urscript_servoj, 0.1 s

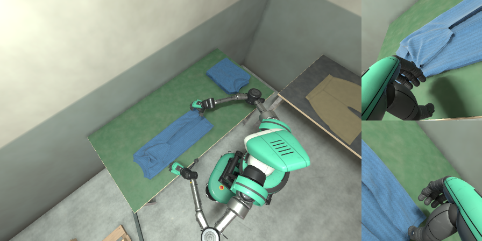R joints 83 49 -71 102 52 -75 52, 599 -181 126, 0 0 -100, 100 0 0, 50, tips 15 14 125, 21 80 125, 4 79 125, -12 80 122, -27 82 109. L joints 94 82 -97 129 44 -56 61, 491 275 79, 10 2 -99, -99 1 -10, 42, tips 15 -18 124, 21 -75 125, 4 -75 125, -13 -76 122, -28 -78 109. Torso joints 211. Base. Camera 315 411 1366, 25 -33 -91, -85 -53 -4
servoj([1.4506, 0.8606, -1.2317, 1.7821, 0.9079, -1.3122, 0.9066]) # right
rq_move(122) # right
set_thumb([0.015, 0.014, 0.125]) # right
set_index([0.021, 0.080, 0.125]) # right
set_middle([0.004, 0.079, 0.125]) # right
set_ring([-0.012, 0.080, 0.122]) # right
set_little([-0.027, 0.082, 0.109]) # right
servoj([1.6457, 1.4378, -1.6868, 2.2481, 0.7760, -0.9696, 1.0628]) # left
rq_move(144) # left
set_thumb([0.015, -0.018, 0.124]) # left
set_index([0.021, -0.075, 0.125]) # left
set_middle([0.004, -0.075, 0.125]) # left
set_ring([-0.013, -0.076, 0.122]) # left
set_little([-0.028, -0.078, 0.109]) # left
set_torso([0.211])
set_base([0.000, 0.000, 0.0000])

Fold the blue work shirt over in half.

servoj([1.4518, 0.8554, -1.2329, 1.7790, 0.9063, -1.3145, 0.9075]) # right
set_index([0.021, 0.079, 0.125]) # right
servoj([1.6450, 1.4391, -1.6875, 2.2437, 0.7789, -0.9646, 1.0588]) # left
rq_move(143) # left
set_base([-0.001, -0.024, 0.0329])
